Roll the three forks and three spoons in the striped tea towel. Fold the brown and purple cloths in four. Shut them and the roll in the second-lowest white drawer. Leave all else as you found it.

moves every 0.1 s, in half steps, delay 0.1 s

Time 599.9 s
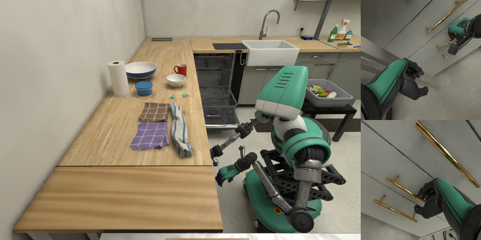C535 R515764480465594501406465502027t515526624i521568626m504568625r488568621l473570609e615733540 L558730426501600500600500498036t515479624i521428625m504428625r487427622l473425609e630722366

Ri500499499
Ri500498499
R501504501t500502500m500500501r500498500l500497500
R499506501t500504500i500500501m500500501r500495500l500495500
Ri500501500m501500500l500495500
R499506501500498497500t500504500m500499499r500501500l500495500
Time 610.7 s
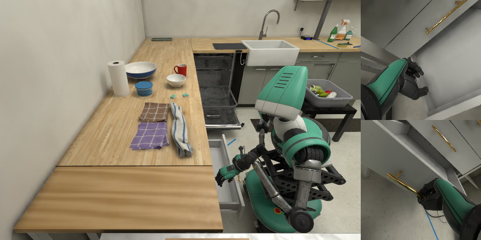C535 R595769479482598500402482502000t515552621i521561625m505559624r488563621l472570610e660735558 L558730426501600500600499498036t515479624i521428625m504428625r487427622l473425609e630722366

R518498498500500494500
R515498498
R517498499501500496500
R515498498t502515493
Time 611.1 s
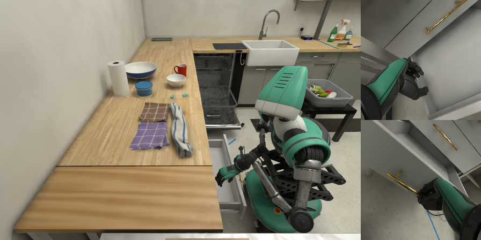C535 R597769479484599500401484502000t515552621i521561625m505559624r488563621l472570610e660735558 L558730426501600500600499498036t515479624i521428625m504428625r487427622l473425609e630722366

R518498498498500496500
R517496499498500496500
R517498499500500494500
R515498498
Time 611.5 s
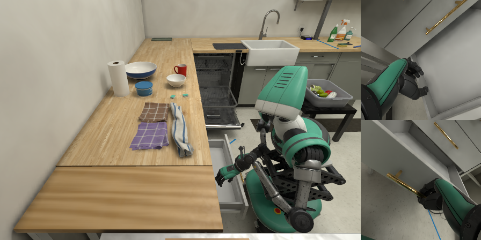C535 R600769479487599500401487502000t515552622i521561625m505559624r488563621l472570609e662735558 L558730426501600500600499498036t515479624i521428625m504428625r487427622l473425609e630722366

R515498498501500496500
R517498496
R518498498500500494500
R518498498
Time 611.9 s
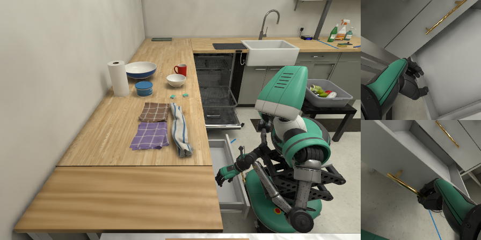C535 R602769479489599500401489502000t515553622i521561625m505559624r488563621l472570609e663735558 L558730426501600500600499498036t515479624i521428625m504428625r487427622l473425609e630722366

R517498499498500496500
R515498498500500497500
R515498498501500496500t502515492
R515498498500500494500
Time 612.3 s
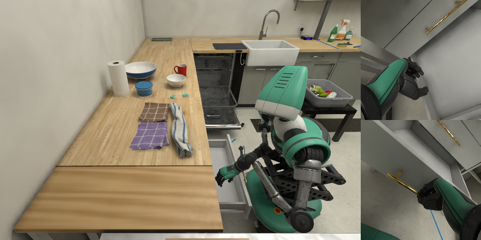C535 R605769479492600500400492502000t515553622i521561625m505559624r488563621l472570609e664734558 L558730426501600500600499498036t515479624i521428625m504428625r487427622l473425609e630722366

R517496499
R517496499500500497500
R518498498500502497500
R515498498500502497500
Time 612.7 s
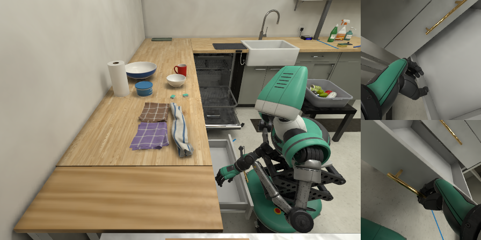C535 R607769479494600500400494502000t515553621i521561625m505559624r488563621l472570609e665734558 L558730426501600500600499498036t515479624i521428625m504428625r487427622l473425609e630722366

R515496498500500497500
R515496498500500497500e499498501
R517498499500500497500
R517498499
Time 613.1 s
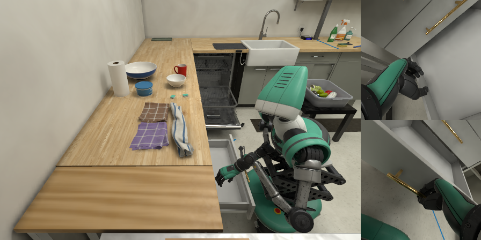C535 R610769479496600500400496502000t515553621i521561625m505559624r488563621l472570609e666734558 L558730426501600500600499498036t515479624i521428625m504428625r487427622l473425609e630722366

R515498498
hold
R507498498
hold
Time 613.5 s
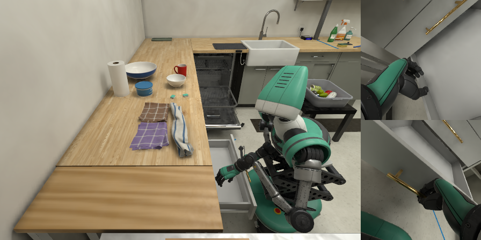C535 R611769479496600500400496502000t515553621i521561625m505559624r488563621l472570609e666733559 L558730426501600500600499498036t515479624i521428625m504428625r487427622l473425609e630722366

hold
R504496498t501509496i500495499m500499500r500499500l500498500
R501496499t500502499i500499500m500499500r500499500l500499500
R501494499t500499500i500501500m500501500r500501500l500501500
R499494499t500499500i500501500m500502500r500502500l500502500
Rt500499500i500502500m500503500r500502500l500503500
Rt500498500i500502500m500504500r500502500l500503500
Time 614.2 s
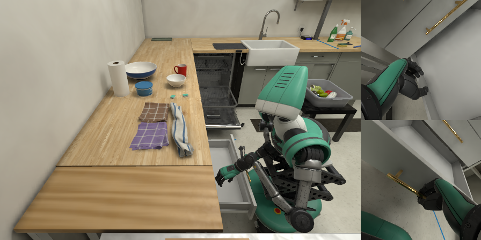C535 R611768479497600500400497502000t515550622i521564625m504560624r488565622l472572610e666733558 L558730426501600500600499498036t515479624i521428625m504428625r487427622l473425609e630722366

Rt500486501i500508500m500511500r500506500l500507500
Rt500477502i500511500m500513501r500510499
Rm500516501l501502500
Ri500503500m500513500r500505500l501498500
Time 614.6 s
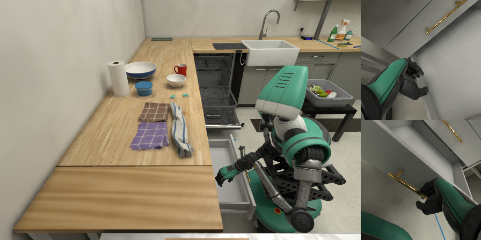C535 R612768478497600500400497502021t515535624i521573625m504568625r487573621l472579610e666733558 L558730426501600500600499498036t515479624i521428625m504428625r487427622l473425609e630722366

Ri500498500m500511500l500496500
Rt500498500i500496500
Ri500495500r500499500l500495500
Rr500498500
Ri499495500m499507501l500494500
Ri499495500l500493499
Ri499494500
Ri500494499r500498500l501492499
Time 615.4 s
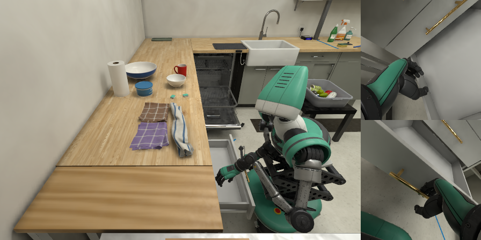C535 R611768478496600500400496502032t514527624i521573626m504574625r487576622l472577609e666733558 L558730426501600500600499498036t515479624i521428625m504428625r487427622l473425609e630722366

L500498500
R500496500i500494498l501492500e511498494 L500496500
Rl501492500e515498492
Ri500494498l501491500 L501496501
R501494501i500493499e510498495
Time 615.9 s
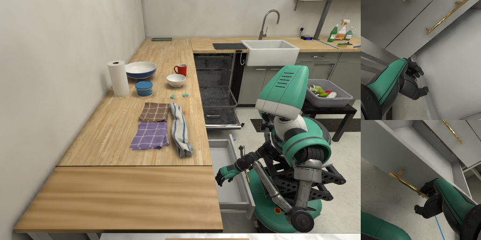C535 R611768478496600500400496501031t514526624i521572625m504573625r487575622l472577609e668733558 L558730426501600500600499498036t515479624i521428625m504428625r487427622l473425609e630721366

Rl501491500e511496494 L500496500
R500492500 L501494499
R500500500500500500500l501490500 L501500501
Rm500508500
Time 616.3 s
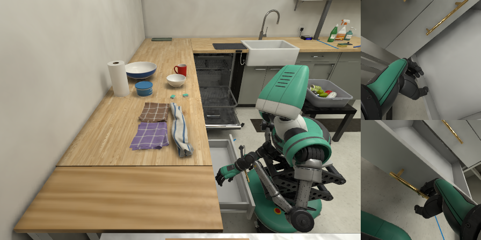C535 R611768478497600500400497501031t514526624i521572626m504573625r487575622l472576609e669733557 L558729426501600500600499498036t515479624i521428625m504428625r487427622l473425609e630721366

Rl501490500 L500502500
Ri499492498l501490500
Rr501499499
R500498500i499492499l501489500
R494498500 B497500500
R489498500m500509501l501489499e489506498 B494500500
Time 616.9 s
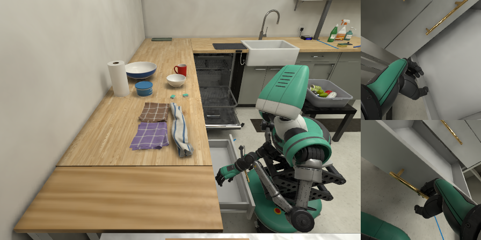C535 R611768479495600500400495501030t514526624i521571625m504572625r488575621l472576610e669732558 L558730426501600500600499498036t515479624i521428625m504428625r487427622l473425609e630721366

R483500501r500499500l501489499e484508496 B491500500
R480500501i500492498m500510500r499499500 B489500500
R476500500m501510500l501489499 B487500500
R475500501 B486500500
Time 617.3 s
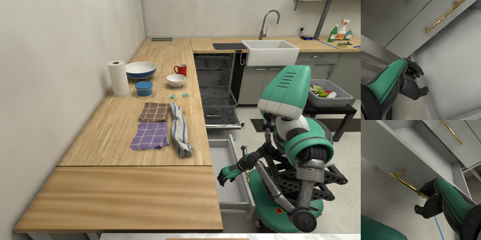C535 R611768479495600500400495501030t514526624i521571626m504572626r488575621l472575609e670734557 L562730426501600500600499498036t515479624i521428625m504428625r487427622l473425609e633721366

R472498501m501511500 B485500499
R472498501l500488499 B485500499
R473500500 B485500500
R476500500m500512500 B487500500
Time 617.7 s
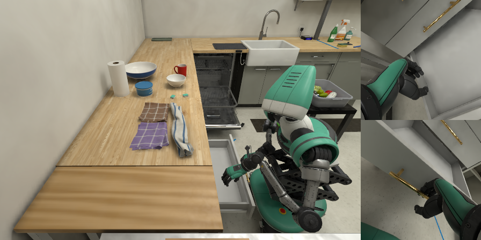C535 R611768479496600500400495501030t514526624i521571625m504572625r487575621l472575609e673735555 L568730426501600500600499498036t515479624i521428625m504428625r487427622l473425609e639721366

R480500501l499487499 B488500500
R486498501l500487499 B491500500
R492498500m501512501 B493500500
R494498500l501486498
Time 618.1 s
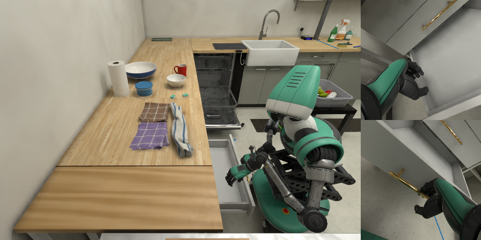C535 R611768479496600501400496501031t514526624i521572625m504572625r487575621l472576609e676736554 L573730425501600500600499498036t515479624i521428625m504428625r487427622l473425609e644721366

hold
Rl500486498
Ri499491498l500486499
hold
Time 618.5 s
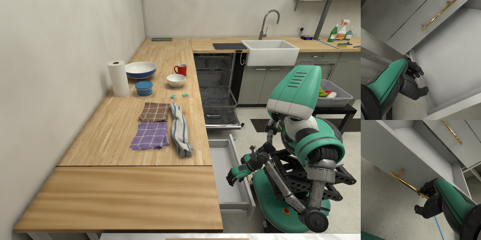C535 R611768479495600500400495501031t514526624i521571625m504573626r488575621l472575609e677736554 L574730425501600500600499498036t515479624i521428625m504428625r487427622l473425609e645721366

Rr501499500l500485499
hold
Rl500485499
hold
Rm501512499r500499500l500484499
Rl499484498
R500500500500500500500
Ri500491498m501514500e475498512
Rr499500500l499484498e454496520
Rm501515500e444494522
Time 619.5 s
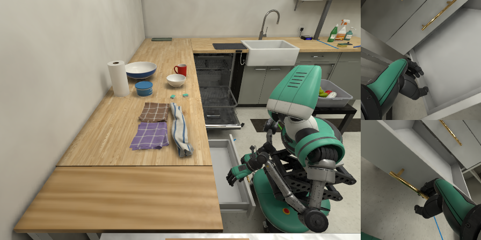C535 R611768479494600501400494500029t514526624i521570625m504571624r488574622l471574609e675736555 L574730425501600500600499498036t515479624i521428625m504428625r487427622l473425609e645721366

Re444492519
R503498500499502499500m501516501l499484498e457492515
R503500500499502501500m501517501e479496508
R503500500499502504500l497483498
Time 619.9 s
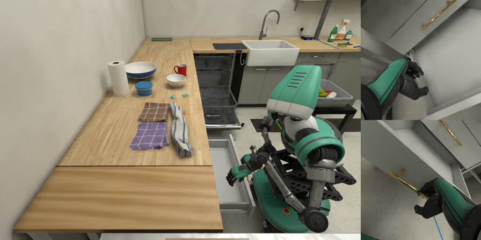C535 R611768479493600501400493500030t514526624i521570625m504572625r487575622l471574609e664734560 L573730425501600500600499498036t515479624i521428625m504428625r487427622l473425609e645721366

R506502500499502510500r500499500l499483498
R507502501499504513500i499493499m502516500r500497500l498483498
R508502500498504514500r500496500l500484498
R507502501498504514500i500495499r500495500l498484498
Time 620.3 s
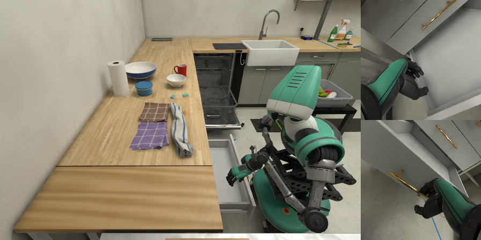C535 R611768478485599500401485500030t514526624i521568625m504573626r487573622l469573610e664733561 L573730425501600500600499498036t515479624i521428625m504428625r487427622l473425609e645721366

R510504501499504516500l500484498
R510502501499504513500i500496499l498484498
R510502501499504510500i500498499m500512499l500485498
R507502501i500499500m499511500r501498500l499485498
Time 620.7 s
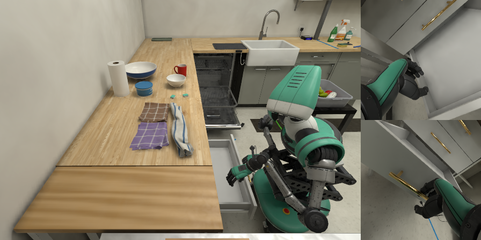C535 R612769478474597501403474500031t514526624i521567625m505577626r487569622l469571610e666733562 L573730425501600500600499498036t515479624i521428625m504428625r487427622l473425609e645721366

R506502503499504501500m499509499l501487498
Ri500500501l499486498
Rm499507499l500487498
Ri500501500m499507500r500499499
Rm499506500l499487499
Ri500506500m500499500r500506500l494498500
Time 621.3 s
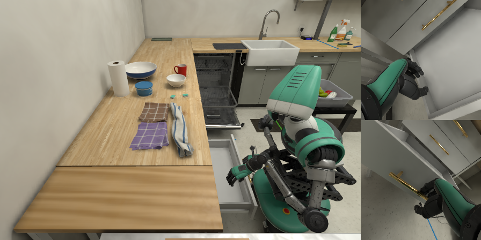C535 R612769478472596501404472499031t514526624i521568625m505577625r488568622l469571610e667733562 L573730425501600500600499498036t515479624i521428625m504428625r487427622l473425609e645721366

Rr500507501l489507499
R503502503i500503500r501508501l488507499
Rr500502500l490507498
Ri500499500r500498500l496501499
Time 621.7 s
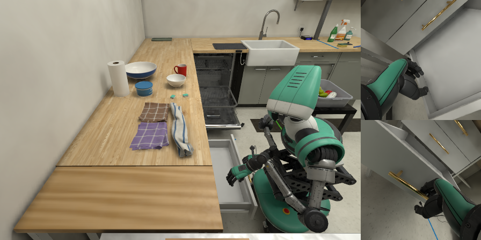C535 R613769479472596501404472501033t514526624i521573625m505576625r488576622l460576610e667733562 L574730426501600500600499498036t515479624i521428625m504428625r487427622l473425609e645721366

Ri500499500l498496500
Rl498495500
Rr500499500
Rl498495500
Rl497496500
hold
Rl497496500
hold
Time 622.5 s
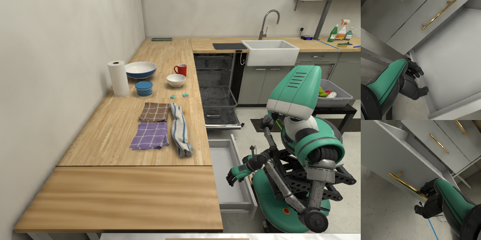C535 R612769478472596501404472501033t514526624i521572625m505576625r488573622l459573610e667733562 L573730425501600500600499498036t515479624i521428625m504428625r487427622l473425609e645721366

R501498501l497495499
R501494501
R501488501
R501480501
R501474501
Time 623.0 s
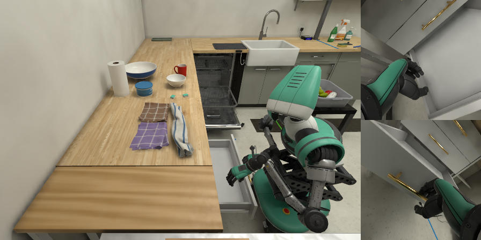C535 R612767479473596501404473501033t514526624i521572625m505576625r488573622l458569609e667733562 L573730425501600500600499498036t515479624i521428625m504428625r487427622l473425609e645721366

R500472500
R500472500499500499500
R500472500r500500499e492498500
R499476501
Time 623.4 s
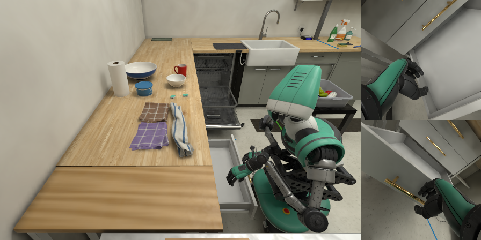C535 R613761479473596500404473502033t514526624i521572625m505576625r488573622l457568609e668733562 L573730425501600500600499498036t515479624i521428625m504428625r487427622l473425609e645721366

R499482501500500497500
R500488500
hold
hold
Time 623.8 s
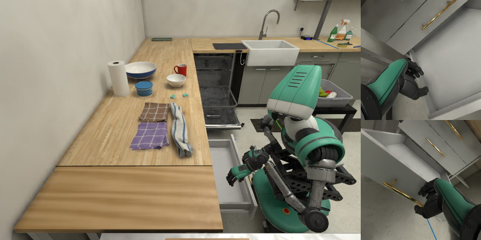C535 R613758479475597500403475502033t514526624i521572625m505576625r488573621l456568609e666733561 L573730425501600500600499498036t515479624i521428625m504428625r487427622l473425609e645721366

hold
R500496500 L500494500
R499486499500500503500e529490495 L500484500e503490506
R497470500e552474488 L500468500500500503500e510476509
R500456500e559454486 L503454500e516458509
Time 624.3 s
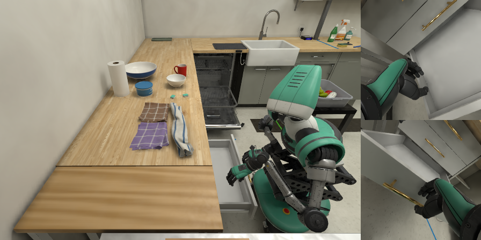C535 R612757479474597500403474502033t514526624i521572625m505576625r488573621l456568609e668733560 L573729425501600500600499498036t515479624i521428625m504428625r487427622l473425609e645721366

R500448500m500499500e556448484 L503446500e515450511
R500442500m500499500e554446482 L500440500e510446512
R501448499500500503500e543446485 L500448500500500500500e513446509
R503456500e535446489 L500456500e517448508
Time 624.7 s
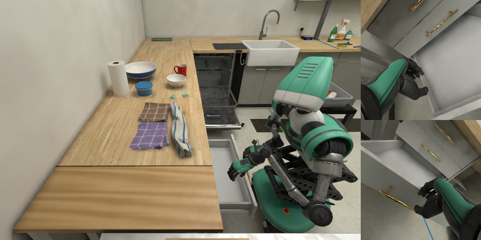C535 R612746479473596500404473501032t514526624i521572625m505575625r488573621l456568609e680723557 L573717425499600500600501498036t515479624i521428625m504428625r487427622l473425609e647711368

R501460501e531448490 L500460500e517450508
R500458500e529450489 L500458500e514450508
R500456500e529452486 L501458501e514450508
R500456500e528452485 L500458500e514450508
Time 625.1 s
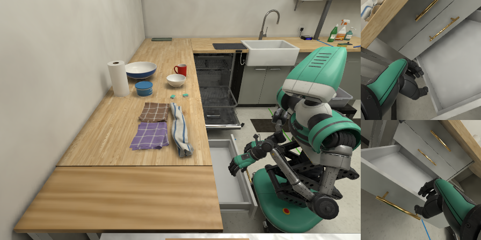C535 R612737479472596500404472501032t514526624i521572625m505575625r488573621l456568609e687712554 L573708425499600500600501498036t515479624i521428625m504428625r487427622l473425609e650700370

R500458500e526452486 L500458500e514450508
R501462501e526452486 L500460500e516452506
R503462500499500499500e528452485 L501462501e514452508
R501462499e528454482 L500462500e514452508
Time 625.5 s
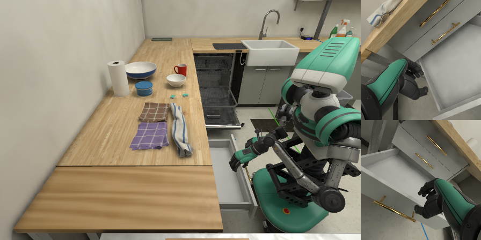C535 R612728479472596500404472501032t514526624i521572625m505575625r488573621l456568609e692702552 L573699425499600500600501498036t515479624i521428625m504428625r487427622l473425609e653690372

R501460499e530454479 L500462500e513454509
R501462501501500499500e534456477 L501466499e515456511
R501470501e536456476 L500472500500500497500e516458512
R501484499e534464475 L500484500e515470511
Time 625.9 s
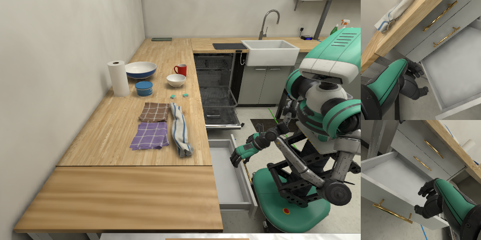C535 R612720479473596500404473501032t514526624i521572625m505575625r488573621l456568609e699692547 L573691425499600500600501498036t515479624i521428625m504428625r487427622l473425609e656680373

R501496499499500499500e527482479 L500496500e509488508
Re516498488
R499500501500500500500
hold
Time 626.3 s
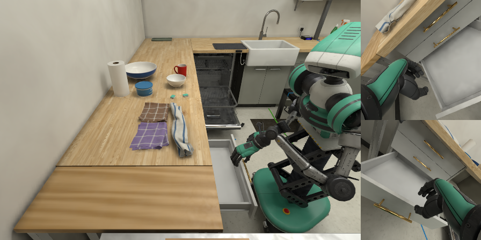C535 R613718478475597500403475501032t514526624i521572625m505575625r488573621l456568609e704687543 L574690425501600500600499498036t515479624i521428625m504428625r487427622l473425609e658676375

L500496500
R497492503t501492500i500503500m499501500r500503500l510505501 L500494500t500504500i500496500m500496500r500496500l500496500
R488480513501498499500t501486500i500509500m499506500r500509500l515514500 L500488500t500510500i500490500m500490500r500490500l500491500
R474466528500498497500t500482500i500514500m500512500r500514500l514519500 L500480500500498500500t500515500i500485500m500485500r500486500l500486500
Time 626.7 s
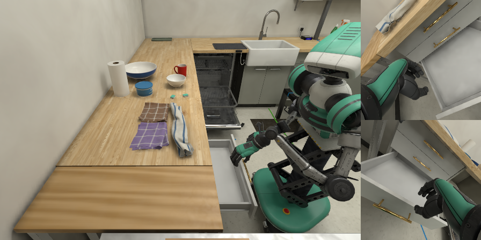C535 R612718479474597500403474501034t515525624i521573625m504575625r488573621l458569609e704687543 L573690425501600500600499498037t515479624i521427625m504427625r487426622l473424609e657676375

R461450543500496494500t500486500i500512500m500511500 L500468500500496500500t500517500i500484500m500484500r500484500l500487499
R450438552501496493500t500492500 L497458500500496500500
R444430552501496493500l501502500 L494456500500496500500t500506500l500496498
R444428549500496494500e434504515 L493456499500496500500
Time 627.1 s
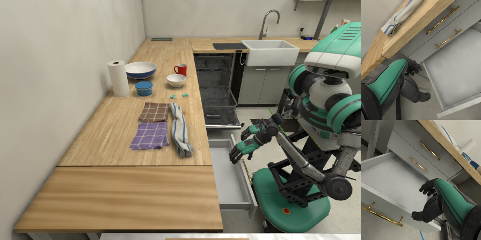C535 R605709487478597500403478499065t515507624i521587626m504587625r488587621l472588609e698688546 L573684425500600500600500500073t515497624i521409626m504409625r487409622l473409608e654676376

R444428546500494494500l500501500 L493456499499496501500
R442428542501494493500 L493456499499496501500
R442426536501496493500 L492456500500496500500l500499500
R443422532503496494500 L490454499500496500500
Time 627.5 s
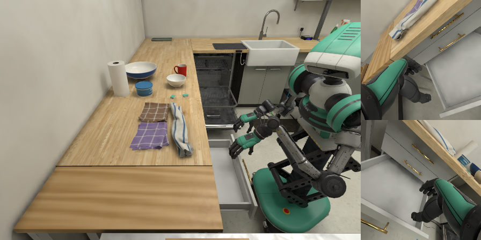C535 R593694497482598499402482496066t515506624i521587625m504587625r488587621l473590609e684689548 L572675425500600500600500503076t515499624i521408626m504408625r487407622l472406607e648674378

R443418529501496496500 L487450499500496500500
R443412529500496494500 L484448499500496500500
R443408526500496494500 L482446499500496500500
R443406524503496494500 L479446499500496500500
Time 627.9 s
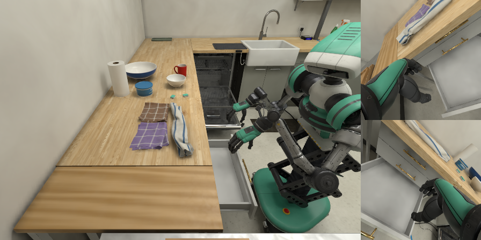C535 R581677503487599499401487493066t515506624i521587625m504587625r488587621l472590609e664686545 L569665425500600500600500506076t515499624i521408626m504408625r487407622l472406607e641670380

R441408522503496494500 L476448500500496500500
R440414521500496494500 L473450500500496500500
R437424515500496494500 L472456498500496500500
R434436513501496496500 L469462498501496501500
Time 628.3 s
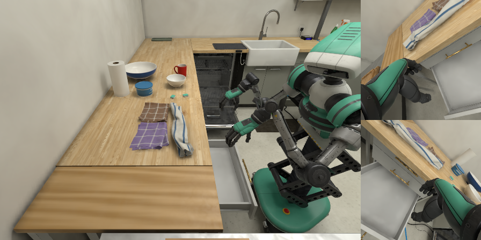C535 R569658508492600499401492490066t515506624i521587625m504587625r488587621l472590609e642676542 L564654425500600500600500509076t515499624i521408626m504408625r487407622l472406607e632664384

R428452507501498496500 L463470499501496501500
R422466505501498496500e449442499 L457476499500496500500
R414476502500496497500e454436512 L449480499500496500500
R404480504501498499500e456432503 L441484500499496501500
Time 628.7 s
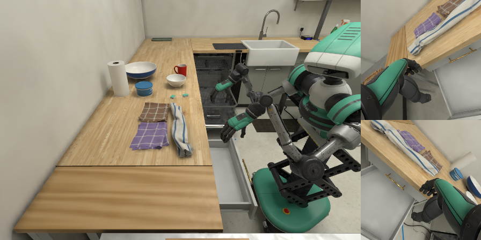C535 R555647510497600500401496487066t515506624i521587625m504587625r488587621l472590609e629664540 L556648425500600500599500512076t515499624i521408626m504408625r487407622l472406607e626658387

R397484503501498499500e457430493 L432486500499494501500
R401488501501498499500e460426493 L432490500
R418496501500498500500e470436494 L442494498501496501500
R442498501500498500500e481452497 L457496499
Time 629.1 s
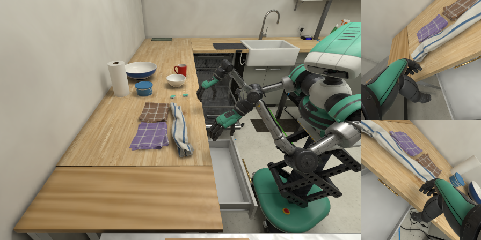C535 R534644510500600500401500485066t515506624i521587625m504587625r488587621l472590609e619648540 L543645425501600499599499515076t515499624i521408626m504408625r487407622l472406607e620651391

R470500500
L497500500
hold
L500498500
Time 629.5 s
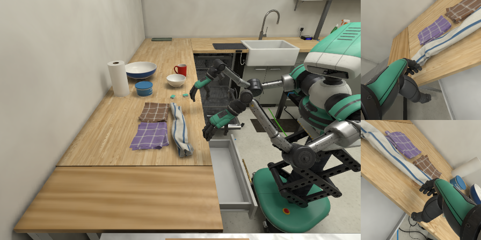C535 R527643510501600500401501483066t515506624i521587625m504587625r488587621l472590609e616641539 L537645425500600500599500516076t515499624i521408626m504408625r487407622l472406607e618649393

hold
hold
B502500500
B507500500
